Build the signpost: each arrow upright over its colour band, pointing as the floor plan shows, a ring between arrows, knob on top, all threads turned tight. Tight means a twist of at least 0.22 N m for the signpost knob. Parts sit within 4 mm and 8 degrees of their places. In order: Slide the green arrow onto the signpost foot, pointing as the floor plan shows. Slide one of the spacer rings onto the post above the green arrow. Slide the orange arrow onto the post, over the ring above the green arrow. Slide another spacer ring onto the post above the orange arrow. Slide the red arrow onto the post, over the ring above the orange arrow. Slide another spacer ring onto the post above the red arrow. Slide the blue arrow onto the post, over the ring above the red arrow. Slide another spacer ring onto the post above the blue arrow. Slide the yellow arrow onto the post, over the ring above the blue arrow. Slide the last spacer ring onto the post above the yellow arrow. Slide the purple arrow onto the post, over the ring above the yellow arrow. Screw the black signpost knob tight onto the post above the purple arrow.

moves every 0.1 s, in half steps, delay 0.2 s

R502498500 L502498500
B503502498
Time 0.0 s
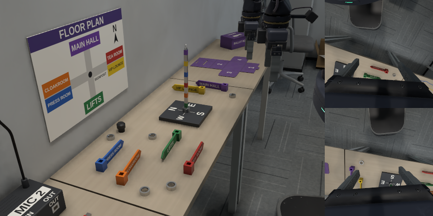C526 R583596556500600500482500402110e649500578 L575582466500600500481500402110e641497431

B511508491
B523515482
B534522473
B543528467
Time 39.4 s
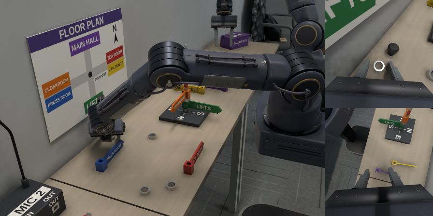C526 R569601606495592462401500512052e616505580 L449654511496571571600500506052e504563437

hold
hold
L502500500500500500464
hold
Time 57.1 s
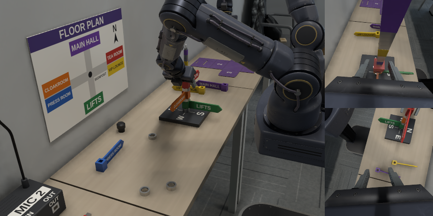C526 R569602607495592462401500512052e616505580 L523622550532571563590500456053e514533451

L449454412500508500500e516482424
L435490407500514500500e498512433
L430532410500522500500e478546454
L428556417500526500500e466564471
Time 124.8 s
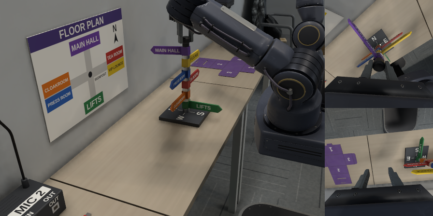C526 R569580608500600500455500410053e633498568 L522580550500600500592500538039e519533473

hold
L501498498500474500500
L501498498500430500500
L501498498500398500500
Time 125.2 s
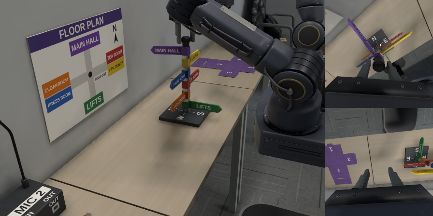C526 R569580608500600500455500410053e633498568 L522580550500600499590500544045e519533473

L501498498502388500500
L501498498500386500500e512482497
L501498498500384500500
L501498498500386500500
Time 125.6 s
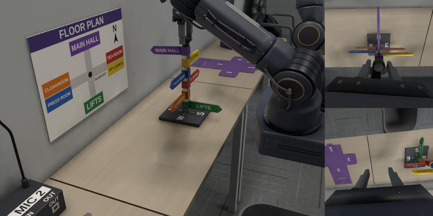C526 R569580608500600500455500410053e633498568 L522580550501600500534500594045e522528472

L501498498500384502500
L501498498500386500500e515484500
L501498498500386500500
L499498496500386500500
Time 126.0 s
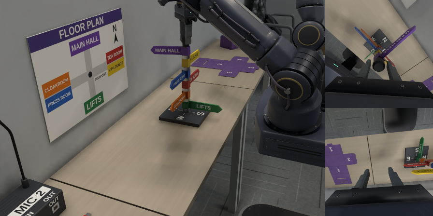C526 R569580608500600500455500410053e633498569 L523580550500600500454500589045e525523471

L501498498500386500500
L503500497500386500500e517484502
L501498498500386500500
L501498498500386500500
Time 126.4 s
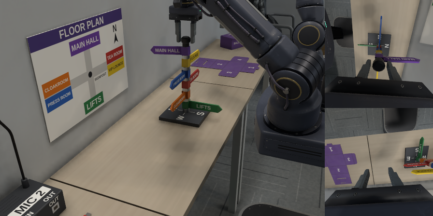C526 R569580608500600500455500410053e633498568 L523580550500600500404500527045e529519471

L501498498500384500500
L501500498500388500500
L501498498500388500500e517488504
L501498498500386500500
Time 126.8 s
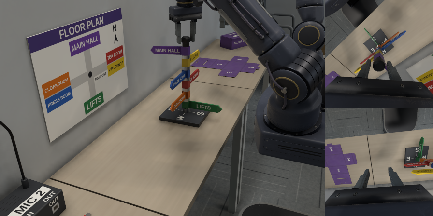C526 R569580608500600500455500410053e633498568 L523580550500600500415500447045e534515472

L501498498500384500500
L500498498500386500500
L500498498500384502500
L501498498500384502500e518488506
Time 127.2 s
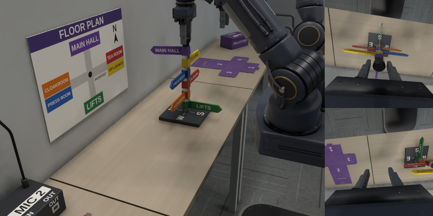C526 R569580608500600500455500410053e633498568 L522580550500600500480500402045e539512474

L503498497500384500500
L501500496502386500500
L501500498500386500500
L501498498500388500500
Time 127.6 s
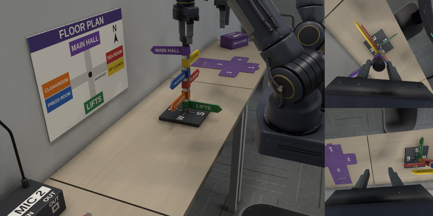C526 R569580608500600500456500410053e633498569 L522580550500600500559500419045e543509475

L501498498500388500500
L499498496500408502500
L501498498500452502500
L501498498
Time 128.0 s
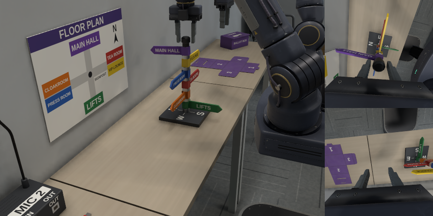C526 R569580608500600500455500410053e633498569 L522580550500600500598500482045e548507477

hold
L499500496500502500460
L501498498500502500460
L501498498500500500460
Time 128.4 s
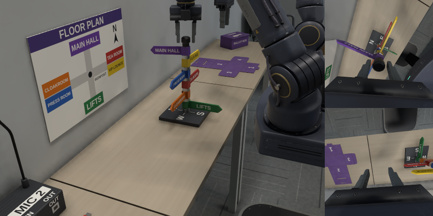C526 R569580608500600500455500410053e633498569 L522580550500600500599500488045e549507477

hold
hold
L501500498500500500466
hold
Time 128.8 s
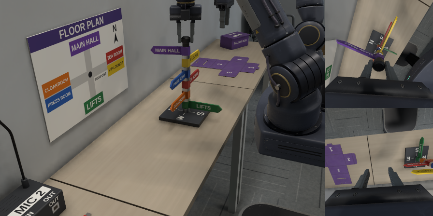C526 R569580608500600500455500410053e633498569 L522580550500600500599500488033e549507477

hold
L501500498500526500500
L501500498500568500500e477510491
L501500498500602500500
L501500498500614500500
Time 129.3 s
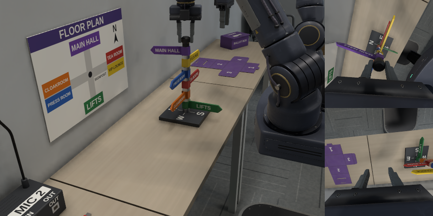C526 R569580608500600500456500410053e633498569 L522580550500600500595500467033e547508476

L501500498500614500500
L501500498500616498500
L501500498500616498500
L501500498500616500500
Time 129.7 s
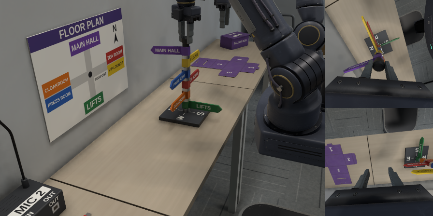C526 R569580608500600500455500410053e633498569 L522580550500600500541500409033e542510474

L501500498500614500500e472518495
L501500498500612500500
L501500498500612500500
L501500498500614500500
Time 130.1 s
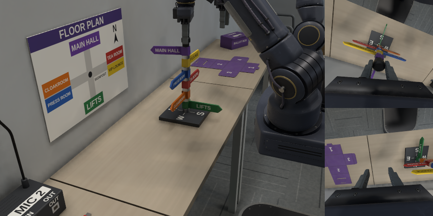C526 R569580608500600500455500410053e633498568 L523580550500600500460500408033e537513473

L501500498500616500500
L501500498500614500500e473522499
L501500498500612500500
L501500498500614500500
